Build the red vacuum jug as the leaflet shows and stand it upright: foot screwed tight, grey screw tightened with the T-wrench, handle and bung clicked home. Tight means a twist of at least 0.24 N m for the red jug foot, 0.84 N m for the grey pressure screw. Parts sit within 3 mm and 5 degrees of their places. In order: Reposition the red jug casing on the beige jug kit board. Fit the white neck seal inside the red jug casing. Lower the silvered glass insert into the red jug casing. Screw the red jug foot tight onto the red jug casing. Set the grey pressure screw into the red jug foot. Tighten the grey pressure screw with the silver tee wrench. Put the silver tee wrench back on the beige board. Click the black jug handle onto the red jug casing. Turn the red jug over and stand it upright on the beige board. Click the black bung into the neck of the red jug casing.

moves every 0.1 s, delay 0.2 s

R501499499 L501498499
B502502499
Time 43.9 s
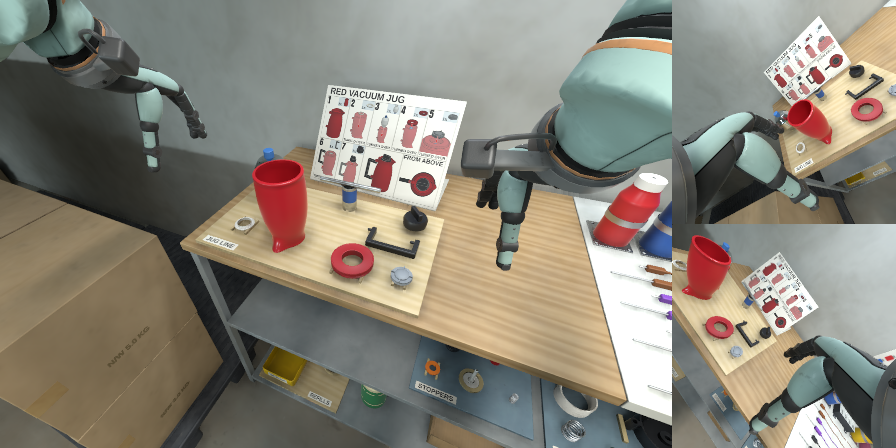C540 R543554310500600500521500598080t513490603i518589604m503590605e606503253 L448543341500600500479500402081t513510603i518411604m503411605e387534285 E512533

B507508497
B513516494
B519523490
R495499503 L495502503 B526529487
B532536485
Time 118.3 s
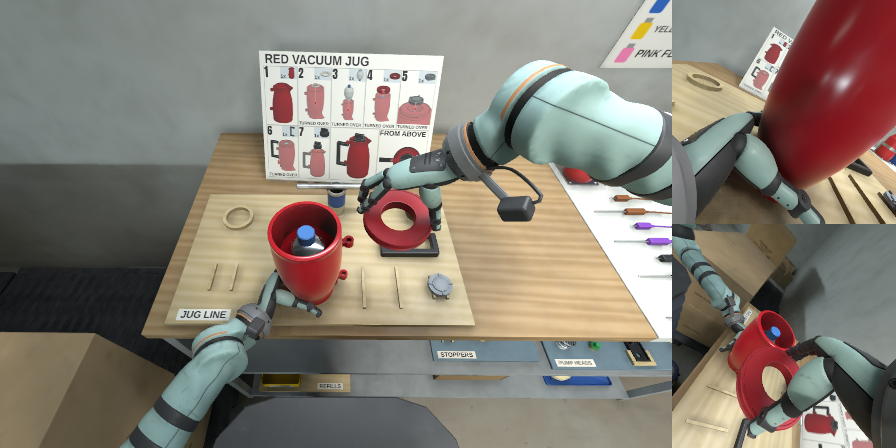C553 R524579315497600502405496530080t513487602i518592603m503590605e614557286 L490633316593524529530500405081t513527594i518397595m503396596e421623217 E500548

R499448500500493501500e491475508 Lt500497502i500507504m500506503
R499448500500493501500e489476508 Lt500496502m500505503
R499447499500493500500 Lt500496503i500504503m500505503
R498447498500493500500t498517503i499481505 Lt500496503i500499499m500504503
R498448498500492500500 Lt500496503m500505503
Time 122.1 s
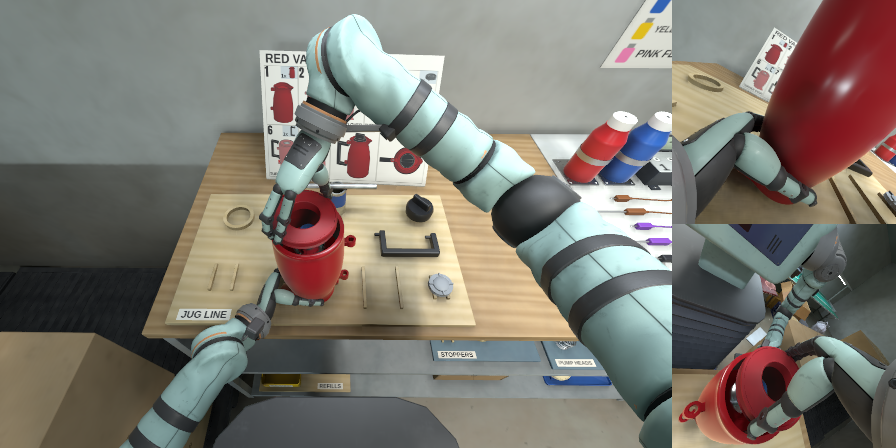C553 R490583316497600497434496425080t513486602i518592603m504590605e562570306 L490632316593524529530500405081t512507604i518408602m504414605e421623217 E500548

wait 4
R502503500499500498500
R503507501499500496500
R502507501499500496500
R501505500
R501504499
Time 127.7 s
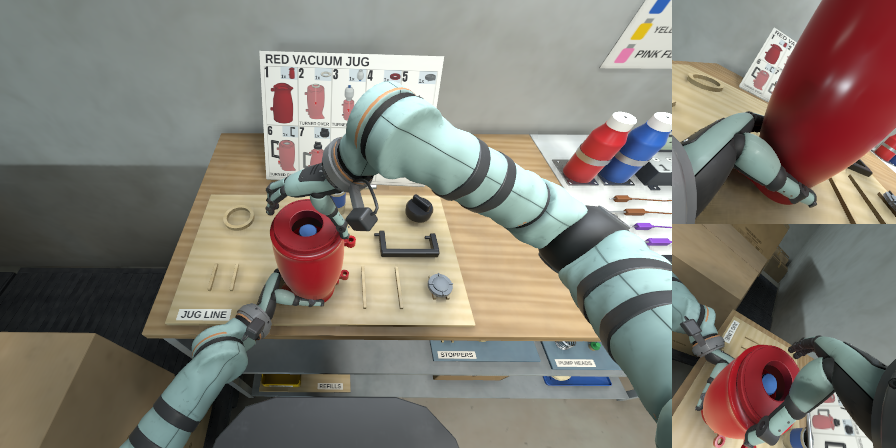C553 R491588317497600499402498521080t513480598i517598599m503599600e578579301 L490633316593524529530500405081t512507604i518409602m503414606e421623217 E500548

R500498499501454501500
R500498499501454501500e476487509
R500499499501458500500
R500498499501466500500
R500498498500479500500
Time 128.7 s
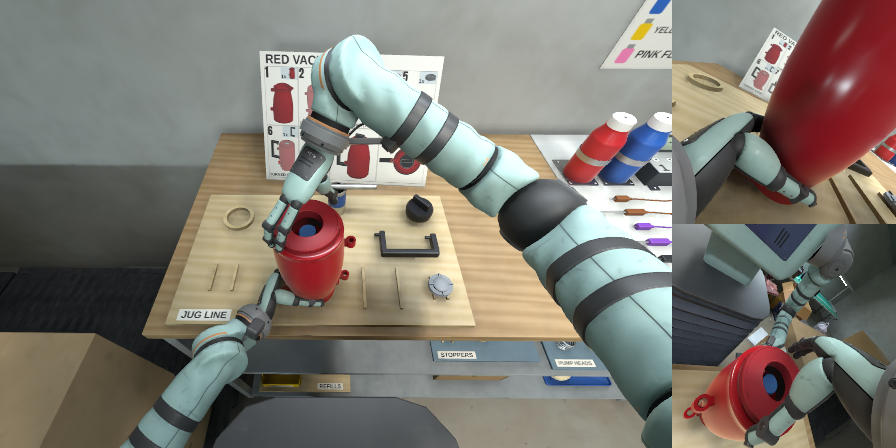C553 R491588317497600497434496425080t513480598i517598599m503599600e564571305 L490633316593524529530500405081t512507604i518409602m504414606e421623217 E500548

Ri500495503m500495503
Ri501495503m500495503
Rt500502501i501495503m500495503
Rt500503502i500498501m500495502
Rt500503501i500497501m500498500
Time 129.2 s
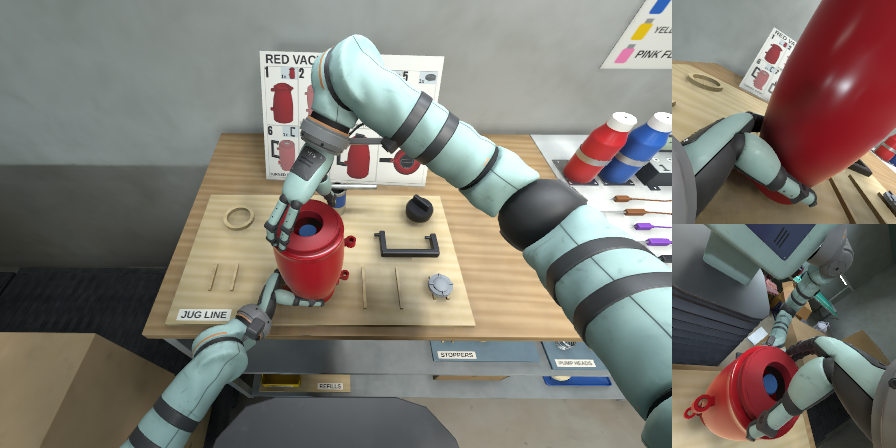C553 R491588317497600497434496425080t513485601i518593603m503593604e564571305 L490633316593524529530500405081t512507604i518409602m504414606e421623217 E500548

Rt500510503i500493502m500497500
Rt500517504i500491503m500496500
Rt500519504i499491502m500495500
R501500500500506500500i499490502
R501500499500517500500m500494501e509512496
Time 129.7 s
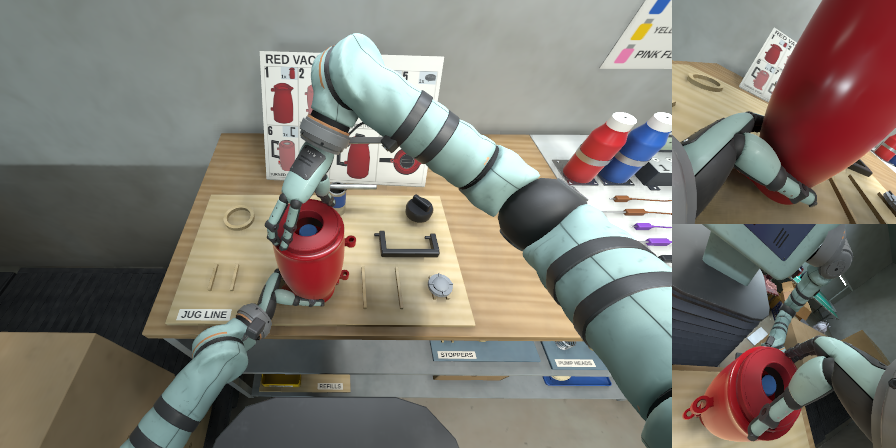C553 R491588317497600497434496425080t513486601i518591604m503591605e564571306 L490633316593524529530500405081t512507604i518409602m504414606e421623217 E500548

R501500499500528500500t502515505
R501500499500539500500
R501500500500545500500e524516489
R501500500501547500500
R501501499501548500500e518506493
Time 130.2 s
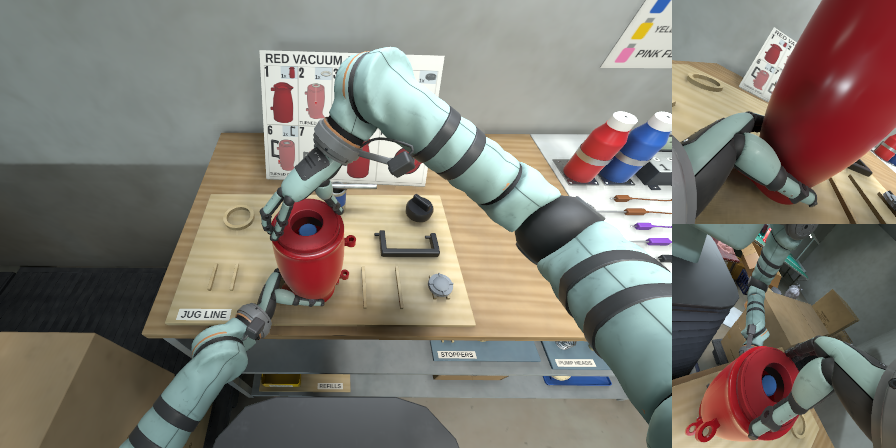C553 R491587317497600498406496465080t513486601i518590604m503591605e571576303 L490633316593524529530500405081t512507604i518409602m504414606e421623217 E500548

R501501499500547500500t500517504
R501500499500547500500e506493502
R501500500500547500500 Lt502476503i500509503
R500500499500547500500e490480510
R500500499501547500500
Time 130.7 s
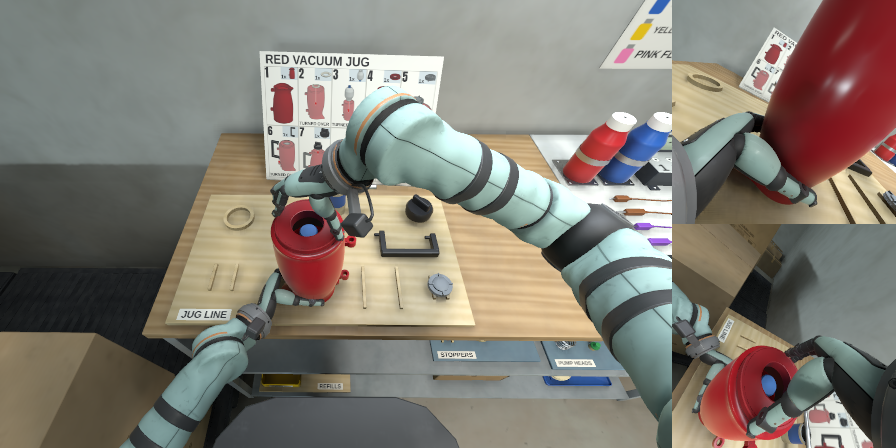C553 R491588317497600501414497552080t514486602i518590604m503591605e579577301 L490633316593524529530500405081t512507604i518409602m504414606e421623217 E500548

R500500499501547500500
R500500499500547499500
R500500500500542499500
R501500500501533500500
R502500500501522500500
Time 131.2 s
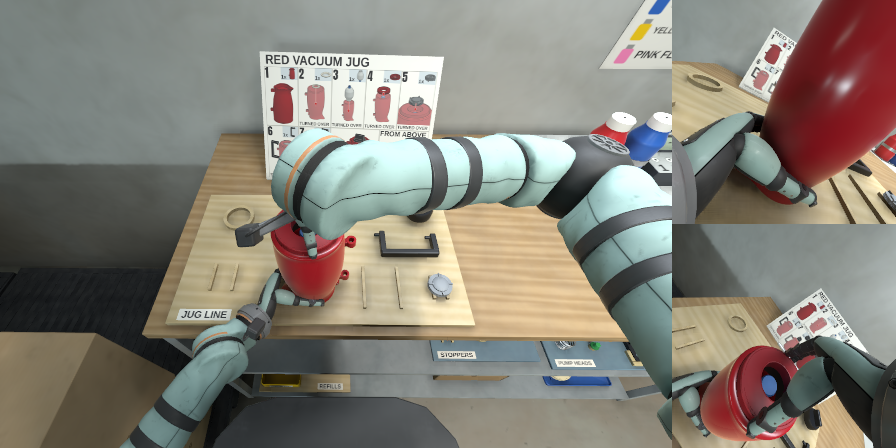C553 R491588317499600503486497599080t514486602i518590604m503591605e569558308 L490633316593524529530500405081t512507604i518408602m504414606e421623217 E500548

R501500500501510500500
hold
hold
Rt499513503i499494502m501496501
R501500499t500504501i500498501m500499500
Rt500499500i500501500m500501500
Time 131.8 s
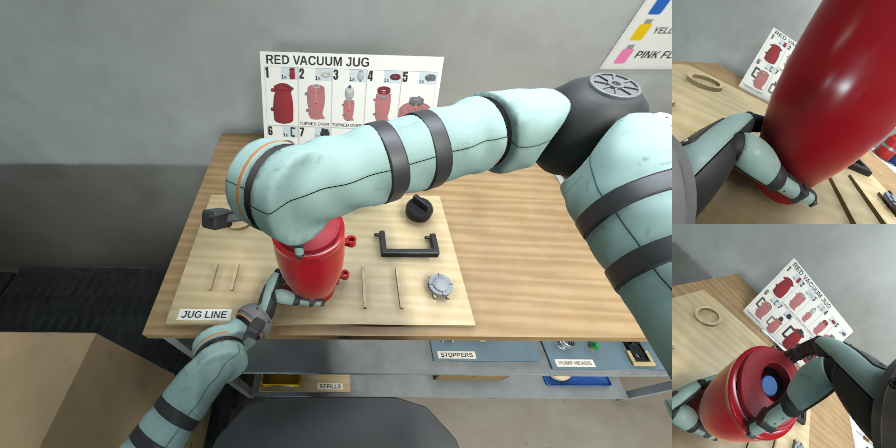C553 R491588317500600503513497599080t514486602i518590604m503590605e561543310 L490633316593524529530500404081t512507604i518408602m503414606e421623217 E500548

Rt500499500i500501500m500501499
Rt500499499i500502499m500502498
Rt500499500i500502499m500503498
Rt500497499i500505497m500506497
Rt498492495i500508495m500509495
Rt499495496i500505496m500506496
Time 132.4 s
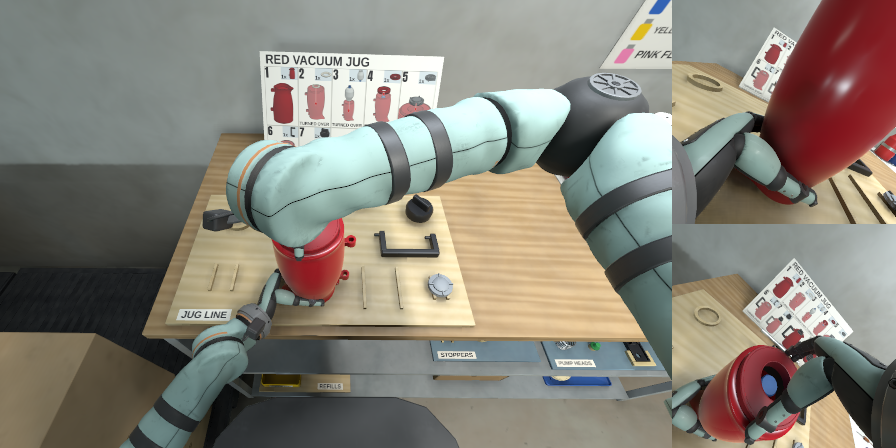C553 R491588317500600504513496599080t514483600i518593603m503593603e561543309 L490633316593524529530500405081t513507604i518408602m503414606e421623217 E500548

Rt499499498i499502498m500501499
Rt500502500
Rt500502501
R501499499500498500500
R501499499500490500500t500501501
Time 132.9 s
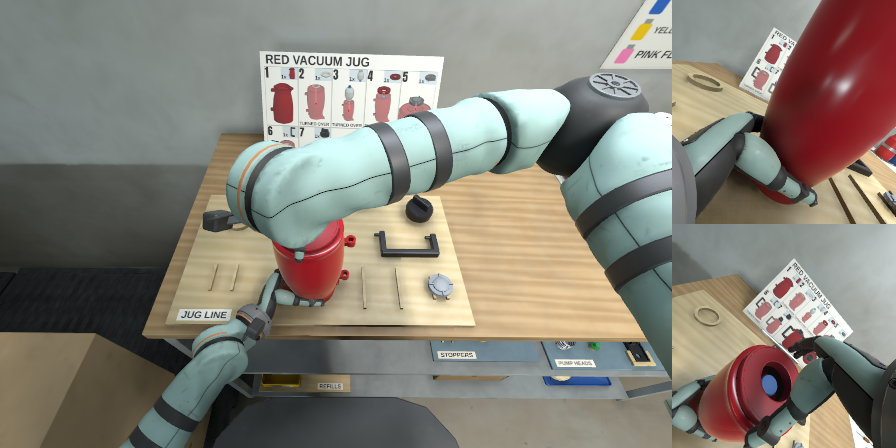C553 R491588317500600504513496599080t513479597i518599598m503599600e560543309 L490633316593524529530500405081t513507604i518408602m503414606e421623217 E500548

R500498499500480500500
R500499498500469500500
R501499498500460500500
R502499499500457500500
R501499500500457501500e525544485
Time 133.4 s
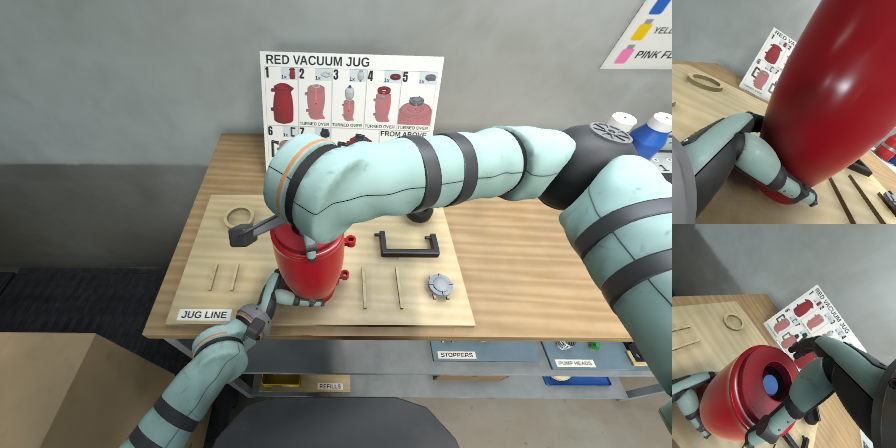C553 R491588317499600503475497597080t513480598i517599598m503599600e567555309 L490633316593524529530500405081t513507604i518408602m504414606e421623217 E500548

R500499500500456501500
R500499499501456501500
R501499499500457501500e507518491
R501499499500457501500
R500499499500457500500e493506499
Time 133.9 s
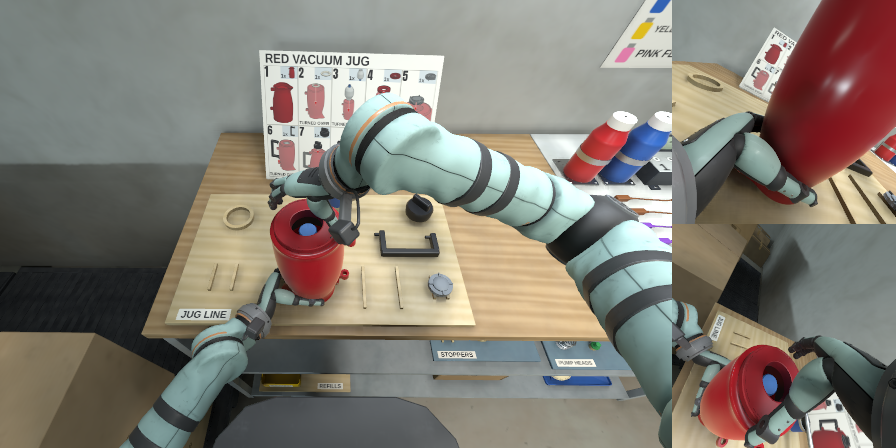C553 R491588317497600502412497546080t513480599i517599598m503599600e579574302 L490632316593524529530500405081t513507604i518408602m503414606e421623217 E500548

R499498499500457500500
R499498499500456500500
R500498499500458500500e478491508
R501499499500465500500
R500499499500474500500
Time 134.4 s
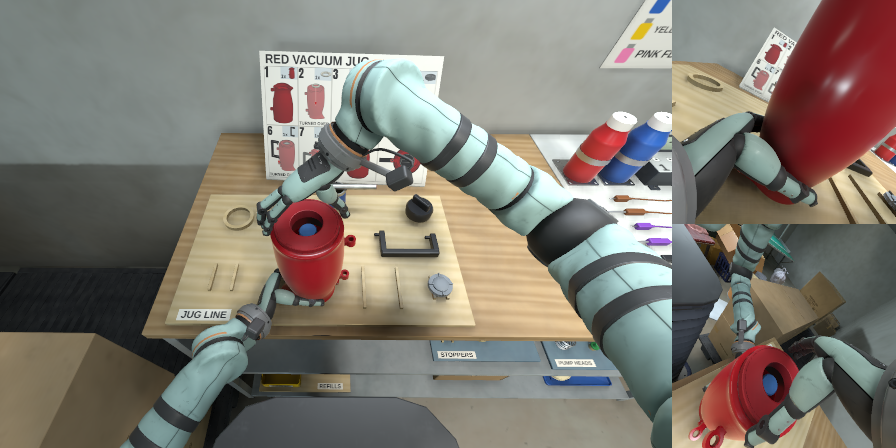C553 R491588317497600499406496466080t513480599i517599598m503599600e575576302 L490633316593524529530500405081t513507604i518408602m503414606e421623217 E500548

R500498499500486500500
hold
R501499498
Rt500502501i500498502m500498502 Lt500477503i501510503
Rt500504502i500496503m500495503
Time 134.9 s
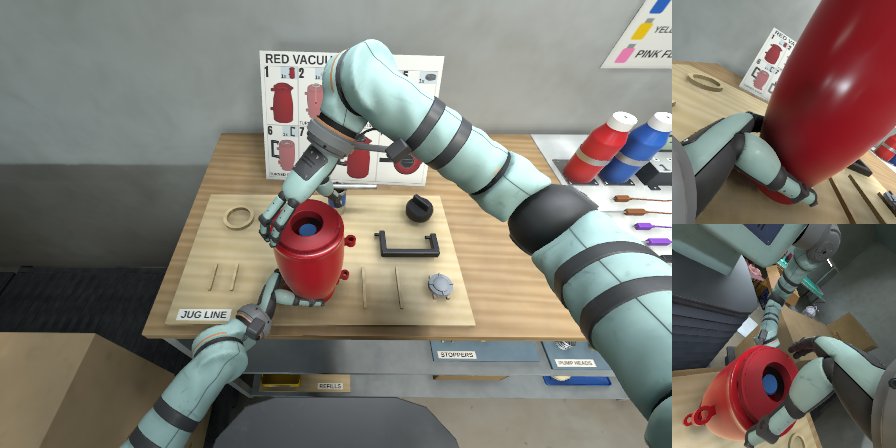C553 R491588317497600497422496437080t513480599i517599598m503599600e568573305 L490633316593524529530500405081t513507604i518408602m503414606e421623217 E500548

Rt500504502i500495503m500495503
Ri500493504m500495503
Rt500502501i501494504m500495503
Rt500503501i500493503m500495502
Rt500504502i500499501m500494501
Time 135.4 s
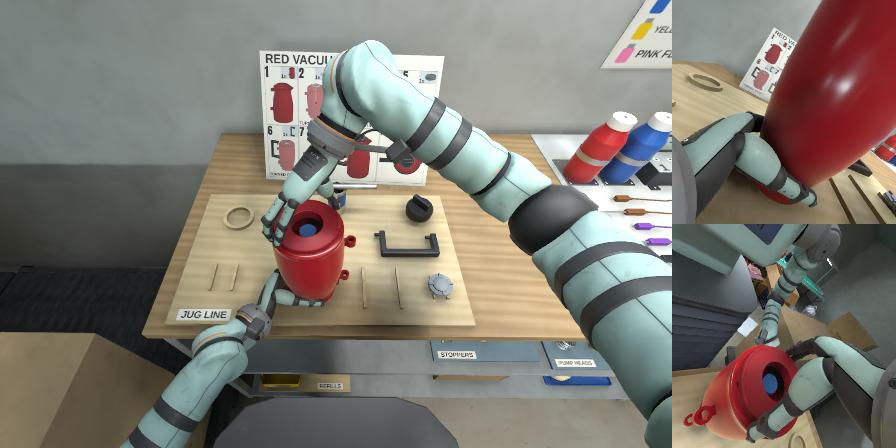C553 R491588317497600497422496438080t513484601i517593603m503593604e568573305 L490633316593524529530500405081t512508604i518409602m503414606e421623217 E500548

Rt500503501i500498501m500499500
Rt500509502i500493502m500497500
Rt500515504i500489503m500495501
R501499499501502500500t500516503i500488503m500493501
R501499499500510500500t500515503
R501499499500519500500i499488503
R501499499500529500500m501492501
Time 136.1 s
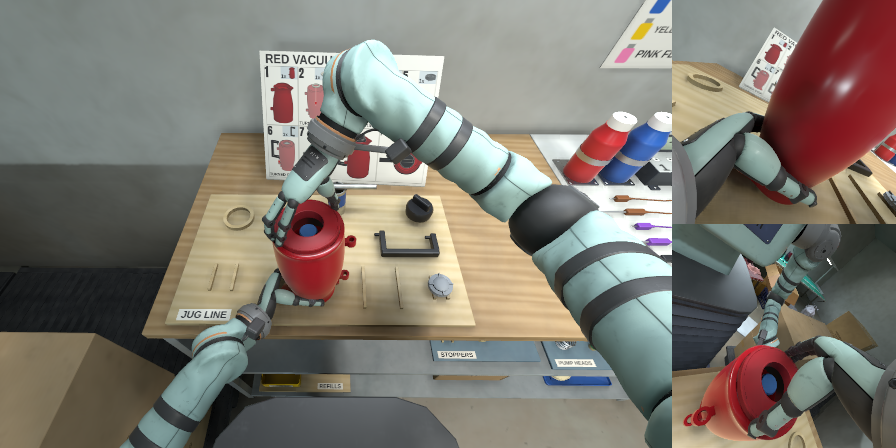C553 R491588317497600498420496440080t512487602i518591603m503591605e569573304 L490633316593524529530500405081t512508604i518409602m504414606e421623217 E500548

R500499499500537500500e519512492
R500499499500540500500 Lt502477503
R501499499500541501500e516504494
R501499499500541501500
R500499499500539501500e506495500
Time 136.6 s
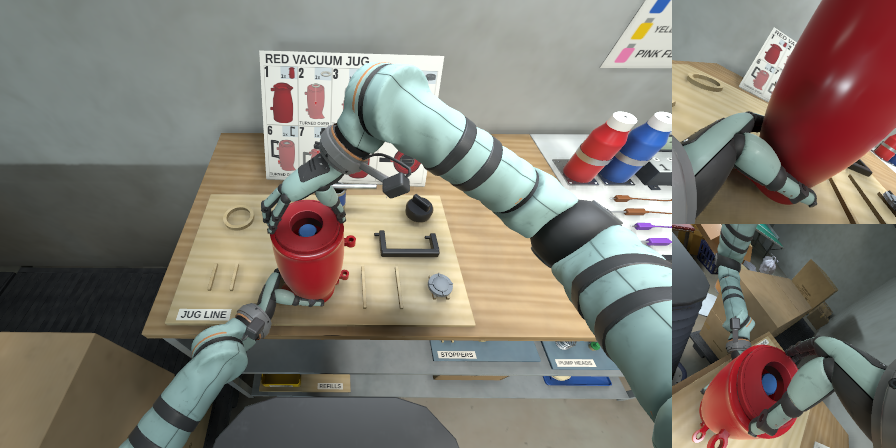C553 R491588317497600499400497492080t513488602i518591603m504591605e577576302 L490633316593524529530500405081t512507604i518409602m504414606e421623217 E500548

R500499499501533500500t503513503i498487504m499492501
R500499499500525500500
R500499499500514501500t507513503
hold
Rt508514503i497488503
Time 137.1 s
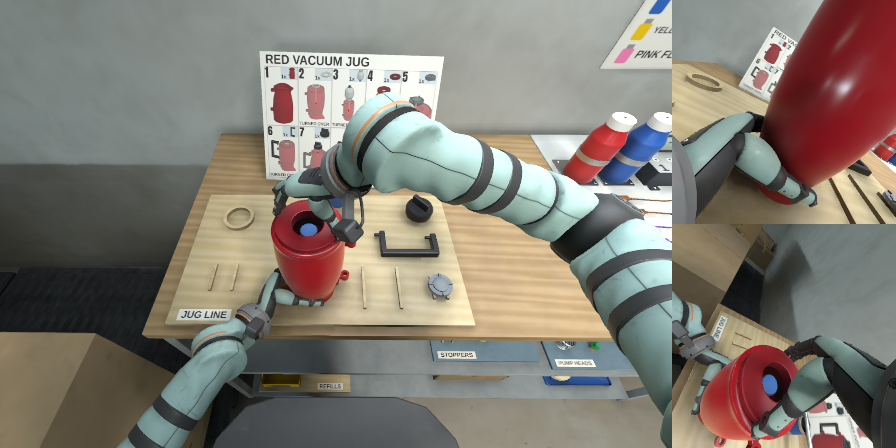C553 R491588317497600502416497554080t509487602i519591604m504591605e580573302 L490633316593524528529500404081t512507604i518409602m504414606e420623218 E500548

hold
Rt506510503i497491503m499494501
Rt502503501i499497501m500498500
Rt499500500i500501500m500501500
Rt500499499m500502499
Rt500498499i499502499m500502499
Rt501498498i499503498m500502498
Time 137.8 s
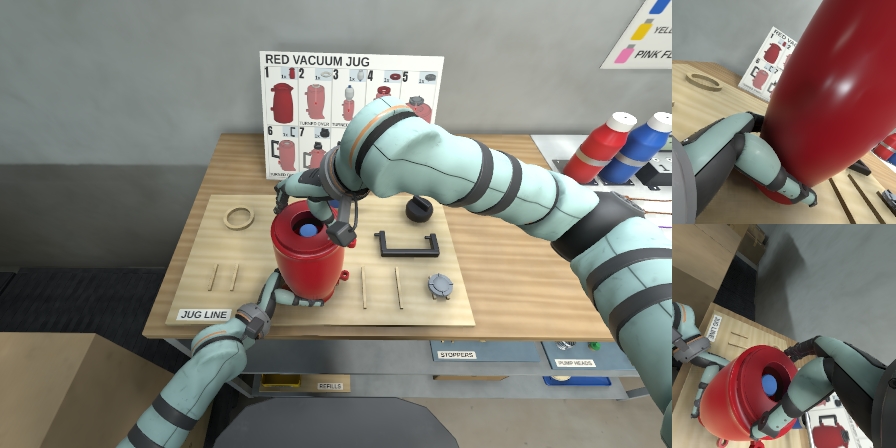C553 R491588317497600502418496557080t510486601i520591603m504592605e580573302 L490633316593524528529500404081t512507604i518409602m504414606e420623218 E500548

Rt501496497i499508494m500506496
Rt501494497i499510493m500506496
Rt500496498i499506494
Rt503498500i499502499
Rt506500501
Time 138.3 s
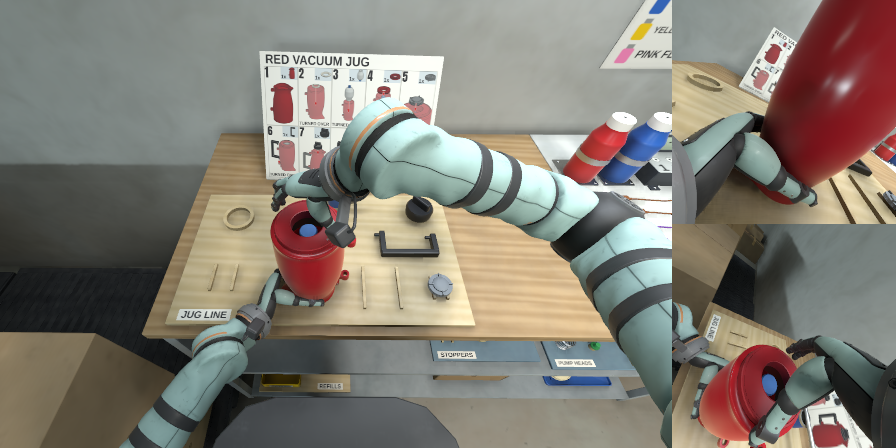C553 R491588317497600502418496558080t510481598i519598599m504598601e580573302 L490633316593524529530500405081t513507604i518409602m504414606e421623217 E500548

Rt503500500
hold
Rt498500500
R500497499t499500500
R500490499
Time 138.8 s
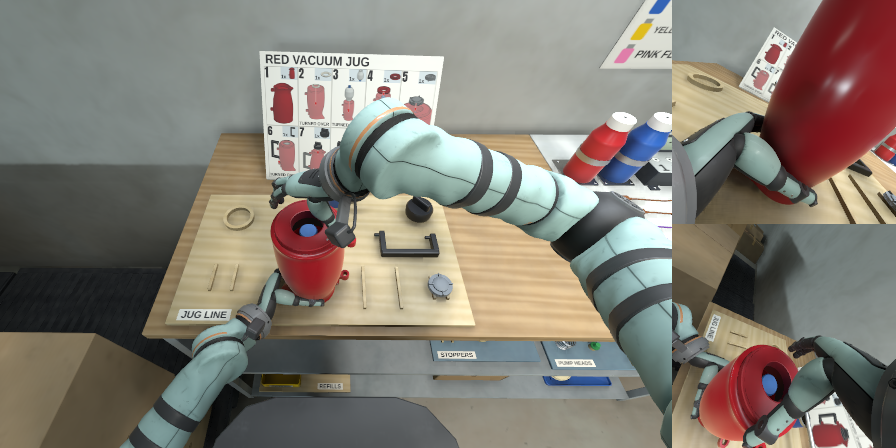C553 R491588317497600502418496558080t514479598i518600598m504599599e580573302 L490633316593524529530500405081t513507604i518409602m504414606e421623217 E500548

R500483499
R500481499e497488505
R501483499e498490504
R501489499e499493502
hold
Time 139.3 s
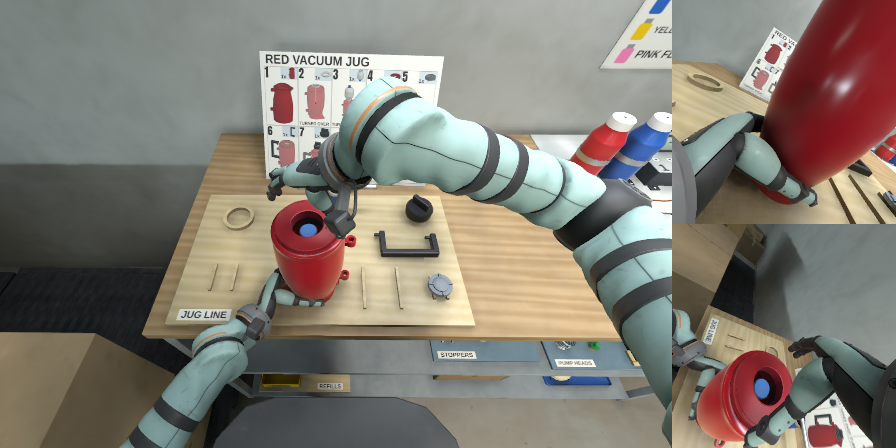C553 R491583317497600502418496558080t513479598i518600598m504599599e579569304 L490633316593524529530500405081t513507604i518409602m504414606e421623217 E500548

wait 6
Ri500499500
Rt500502501i500497502m500499501
Rt500506503i501494504m501496503
Rt500509505i502492505m501492505
Rt501508504i502492504m501492504
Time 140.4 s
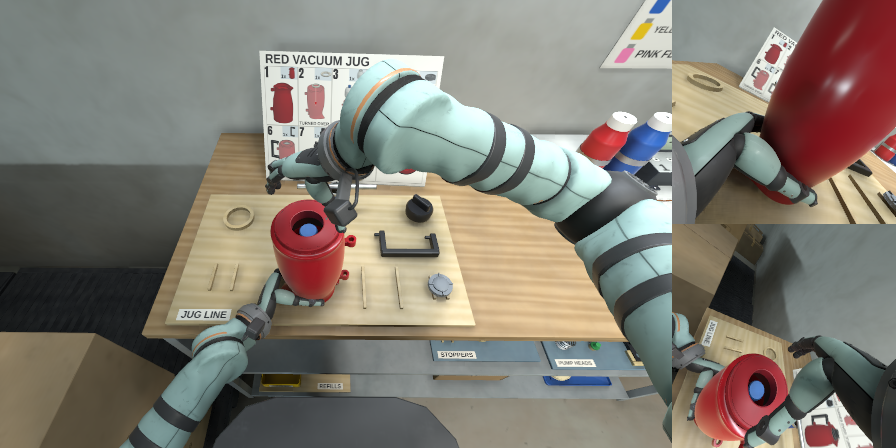C553 R491580317497600502418496558080t513479598i518599599m504599600e579567304 L490633316593524529530500405081t513507604i518409602m504414606e421623217 E500548

Rt500505503m501494503
hold
hold
hold
R512499498500501500500t500506501i500491501m500494500
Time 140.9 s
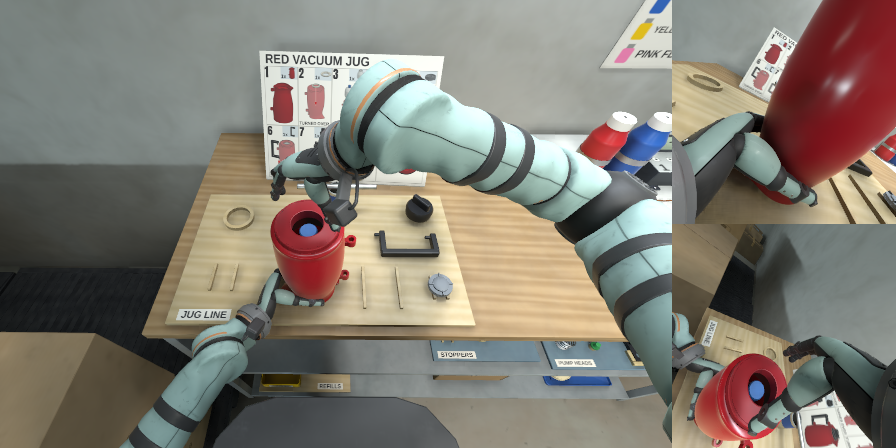C553 R491580317497600502418496558080t513489603i520589604m506590605e579567304 L490633316593524529530500405081t513507604i518409602m504414606e421623217 E500548

R526499498t500509501m500489500
R538498497500501499500t500508501i500493501m500489500
R546498497499502499500t499506500i500495500m500495500e541502482
R551498498t499502500i500498500m499500500e544504476
R553499498499502499500t500508501i500496500m500498500e546502471
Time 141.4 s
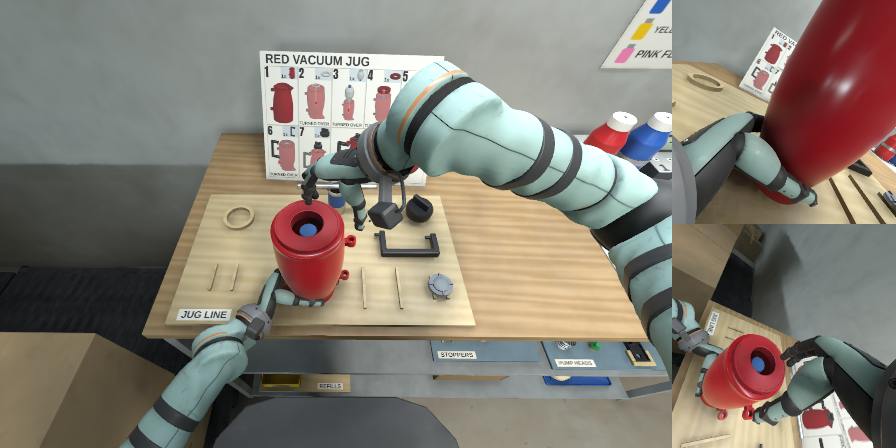C553 R504580317497600502419496559068t513498604i520580605m505579605e589567301 L490633316593524529530500405081t513507604i518409602m504414606e421623217 E500548

R553500497t500502500i500499500m500499500e545500466
R553503497499502498500t500508501i500497501m500496500e542501462
R551511498t500499500i500501500m500499500 Lt501476503i500508503
R546521498499502499500i500501500
R537532498
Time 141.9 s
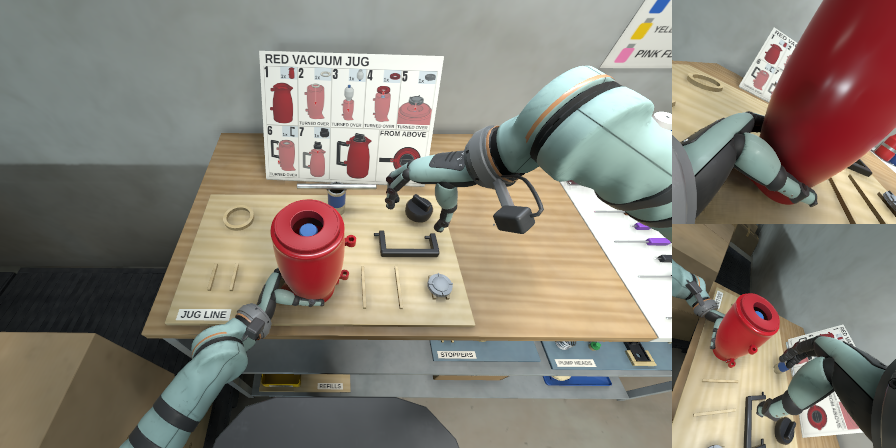C553 R533582316498600501422498562058t513505605i520576606m505576605e613568284 L490633316593524529530500405081t513507604i518409602m504414606e421623217 E500548

R528541498500501499500e511529462
R520547499500502498500e502534467
R513550499e497533471
R509548498e494530474
R508543498500501499500e493526477
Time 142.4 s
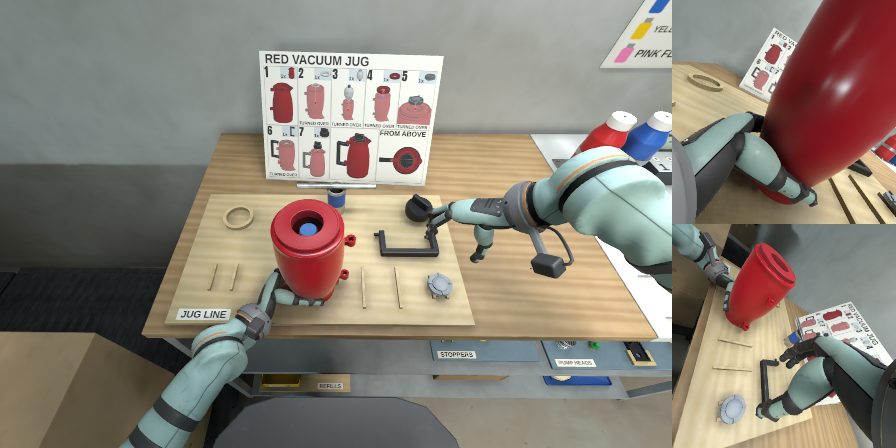C553 R549603315499600500423499564061t513503605i520577606m505576605e623581261 L490633316593524529530500405081t512507604i518408602m503414606e421623217 E500548

R506533499e494519482
R504523499e495513488
R502511499e497507494
hold
hold
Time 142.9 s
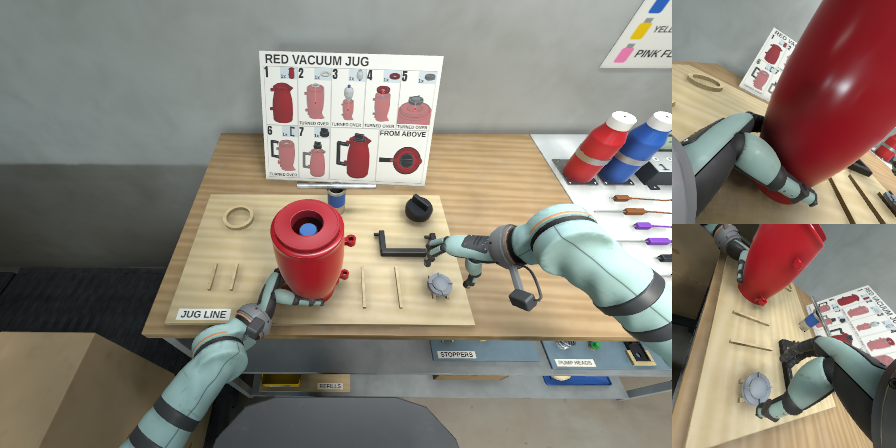C553 R553623315500600500424500565061t513503605i520577606m505576605e620594250 L490633316593524529530500405081t512507604i518408602m503414606e421623217 E500548

hold
hold
R499498499
R498498499
hold
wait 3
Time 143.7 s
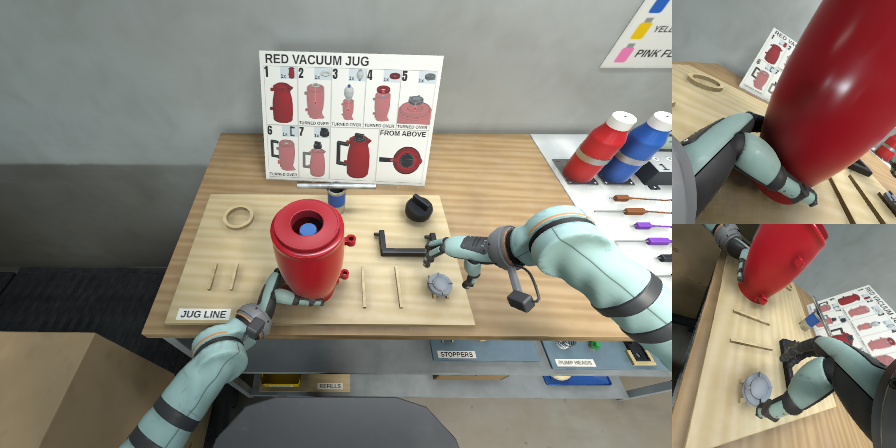C553 R553623315500600500424500565061t513503605i520577606m505576605e620594249 L490633316593524529530500405081t512507604i518408602m503414606e421623217 E500548

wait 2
R500506499
R500513499
R500516499
R500516499
R499515499
R499513499499500500500
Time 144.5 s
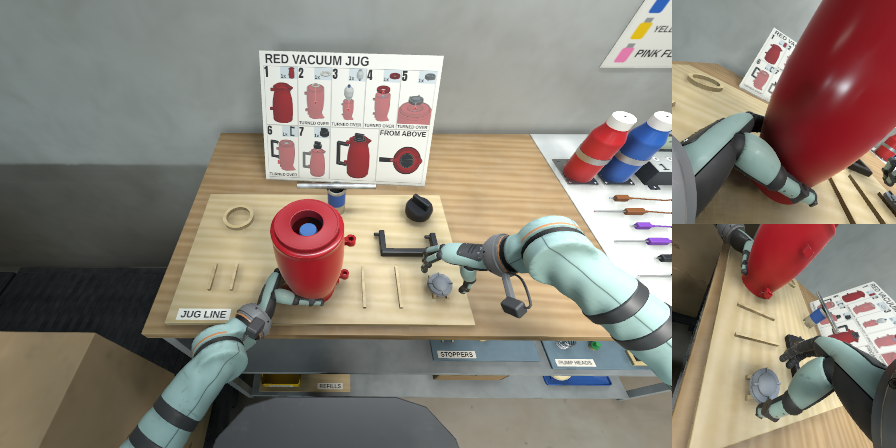C553 R553629315500600500424500565061t513503605i520577606m505576605e619597247 L490633316593524529530500405081t512507604i518408602m503414606e421623217 E500548

R500507500
hold
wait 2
Rt500503500i500497500m500495500
hold
Ri500497500m500495500
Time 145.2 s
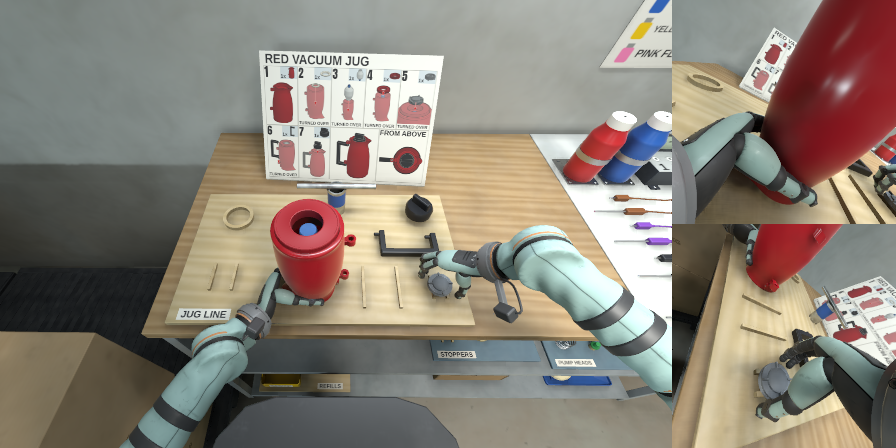C553 R553634315500600499424500565061t513503605i520577606m505576605e617599246 L490633316593524529530500405081t512507604i518408602m503414606e421623217 E500548

Rt500502500i500496500m500495500
Rt500502500m500495500
Rt500502500i500496500m500495500
Rt500503500i500496500m500495500
Ri500496500m500495500
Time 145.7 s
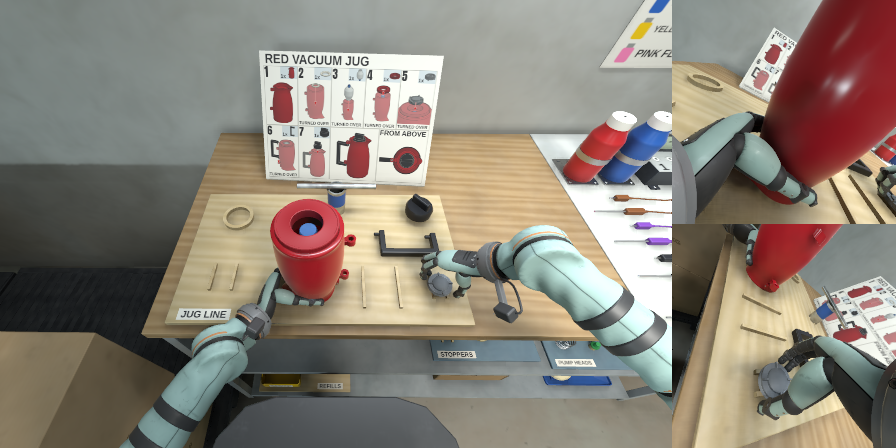C553 R553634315500600499424500565050t513506605i520571606m505568605e617599246 L490633316593524529530500405081t512507604i518408602m503414606e421623217 E500548

Rt500503500i500496500m500495500
Rt500503500i500495500m500495500
Rt500498500i500495500m500500499
Ri500494500 Lt500477503
Ri500494500m500501500
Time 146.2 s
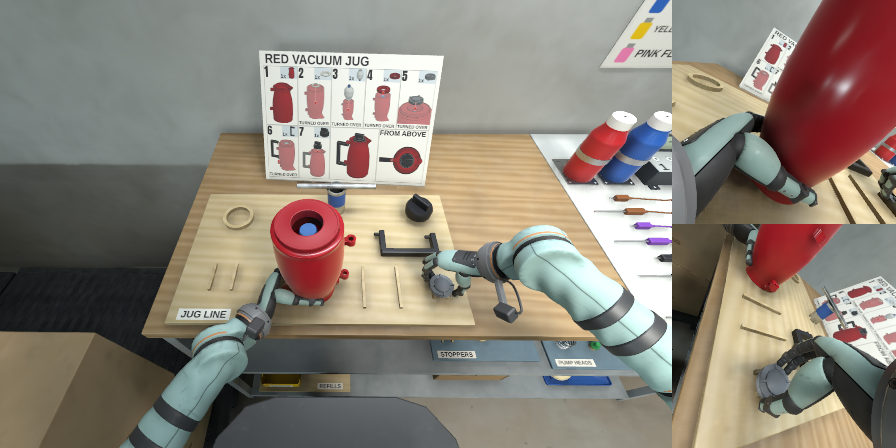C553 R553634315500600499424500565043t513508605i520565606m505563606e617599246 L490633316593524529530500405081t512507604i518408602m503414606e421623217 E500548

Rt500504499i500499499m500498500
Rt501511499i499498499m500495499
Rt501516499i499496499m500493499
Ri499493499m500494499
Rt501514498i499490498m500492498
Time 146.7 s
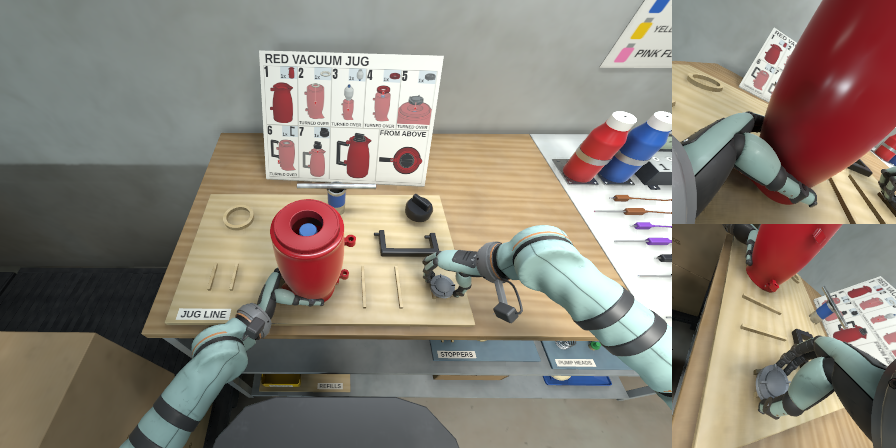C553 R553634315500600499424500565041t513508604i520562605m505562605e617599246 L490633316593524529530500405081t512507604i518408602m503414606e421623217 E500548

hold
hold
R499488499t501515499i499492499
R498476499e504492507
R496469499501498500500
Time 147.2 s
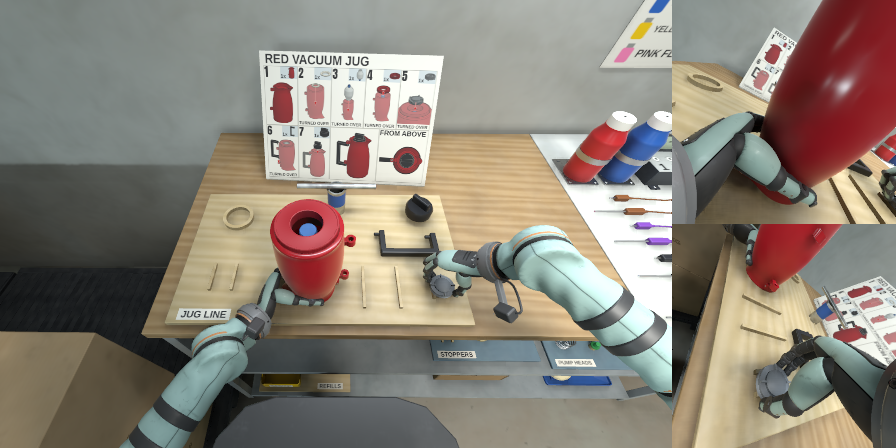C553 R553634315500600499424500565040t513508604i520561605m505560605e617599246 L490633316593524529530500405081t512507604i518408602m503414606e421623217 E500548

R493464499500496500500
R489458500500494500500
R486453500500492500500
R484450500500491500500e502473533
R483450500500491500500e498473534
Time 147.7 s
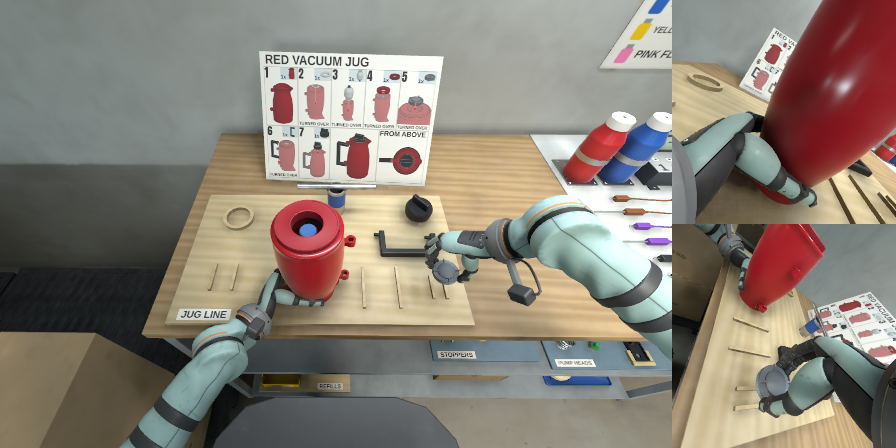C553 R549614316500600500419500559039t513508605i520561606m505560605e621588258 L490633316593524529530500405081t512507604i518408602m503414606e421623217 E500548

R480451500499490500500e494472536
R476453500499488501500e489472537
R470458500500486501500e482476539
R464463500500484500500e474480541
R460472500500483500500e468486539
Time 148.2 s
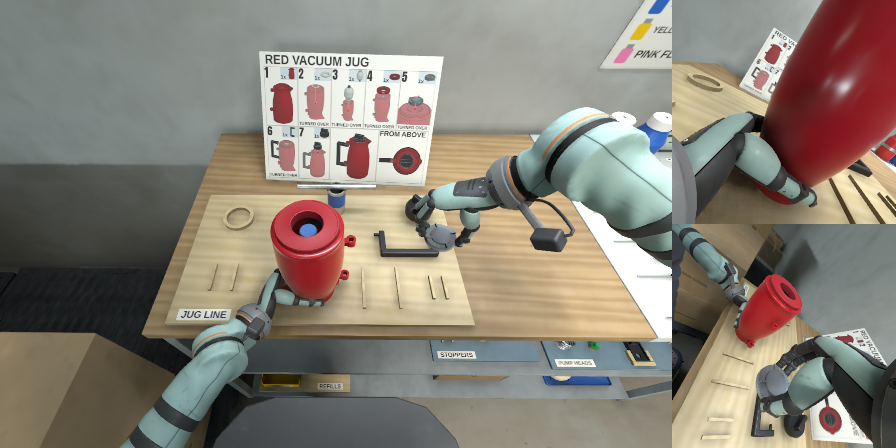C553 R540591316500600500410500544039t513508605i520561606m505560605e619575274 L490633316593524529530500405081t512508604i518408602m503414606e421623217 E500548

R457480500500483501500e464491535
R456488500500482501500e460497531
R455494500500482501500
R455497500501482501500
R456498500501482501500
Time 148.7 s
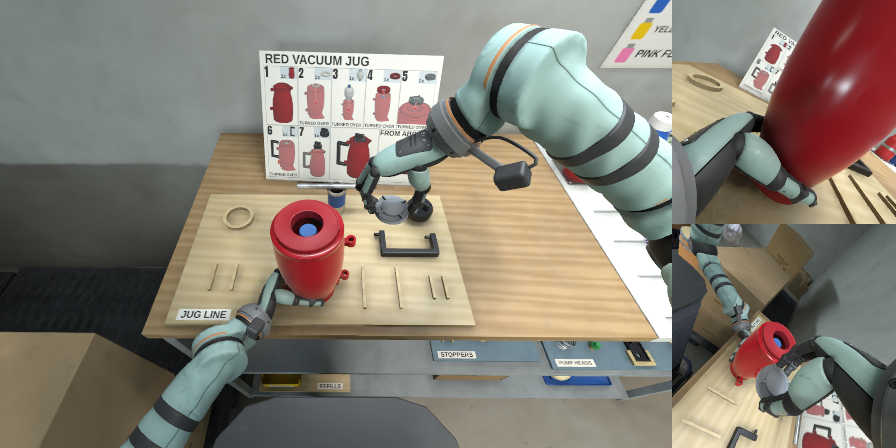C553 R517577316501600499401501513039t513508605i520561606m505560605e600568295 L490633316593524529530500405081t512507604i518408602m504414606e421623217 E500548

R458499500500484501500
R463501500500486501500e460503511
R475507500501490501500e472509504
R487512499501494501500e486513499
R496508499
